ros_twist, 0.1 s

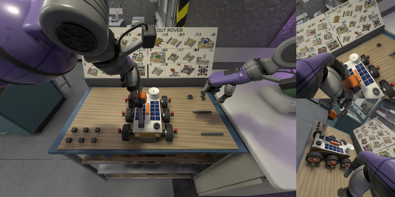R 454 -239 1031, 0 0 -100, 50 87 0, 17, tips 15 24 125, 15 69 125, 7 43 73, -10 41 66. L 409 36 1099, -14 -17 -98, -99 1 14, 26, tips 15 -25 124, 24 -66 126, 6 -66 126, -10 -42 60. Base. Head 0 45. Camera 165 0 1323, 71 0 -70, 0 -100 0

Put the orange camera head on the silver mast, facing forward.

right_twist: {linear: {x: 0.000, y: 0.000, z: 0.000}, angular: {x: 0.00, y: 0.00, z: 0.00}}
right_gripper: {position: 0.017}
right_thumb: {thumb_x: 0.000, thumb_y: 0.000, thumb_z: 0.000}
right_index: {index_x: 0.000, index_y: 0.000, index_z: 0.000}
right_middle: {middle_x: 0.000, middle_y: 0.000, middle_z: 0.000}
right_ring: {ring_x: 0.000, ring_y: 0.000, ring_z: 0.000}
left_twist: {linear: {x: -0.009, y: -0.008, z: 0.001}, angular: {x: 0.00, y: 0.00, z: 0.00}}
left_gripper: {position: 0.011}
left_thumb: {thumb_x: 0.000, thumb_y: 0.000, thumb_z: 0.000}
left_index: {index_x: 0.000, index_y: 0.000, index_z: 0.000}
left_middle: {middle_x: 0.000, middle_y: 0.000, middle_z: 0.000}
left_ring: {ring_x: 0.000, ring_y: 0.000, ring_z: 0.000}
cmd_vel: {linear: {x: 0.000, y: 0.000}, angular: {z: 0.00}}
head: {pan: 0.00, tilt: 0.00}
